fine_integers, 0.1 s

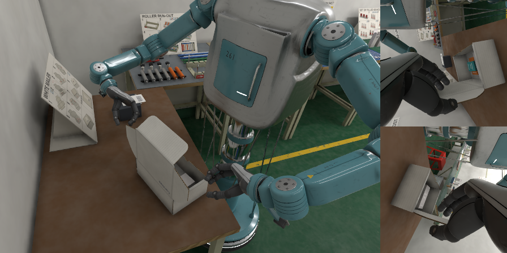R 477 -203 185, 47 67 -58, -82 57 0, 30, tips 15 24 124, 21 70 126, 4 70 125. L 445 234 224, 55 -56 -62, 69 73 -4, 30, tips 15 -24 124, 21 -69 125, 4 -69 125. Base. Camera 789 501 766, -53 -58 -62, -77 64 7
47730,-20298,18543,-10327,19831,5324,3045,1501,2425,12445,2083,6965,12577,431,6976,12511,44464,23424,22412,8192,21220,-4528,3009,1468,-2432,12415,2112,-6933,12528,392,-6948,12535,0,0,0

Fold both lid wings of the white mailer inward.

47791,-20318,18460,-10319,19840,5323,3082,1500,2414,12446,2086,6959,12579,456,7003,12516,45951,24208,20267,10006,20125,-5264,2978,1477,-2419,12415,2110,-6937,12526,393,-6956,12535,-9,4,1
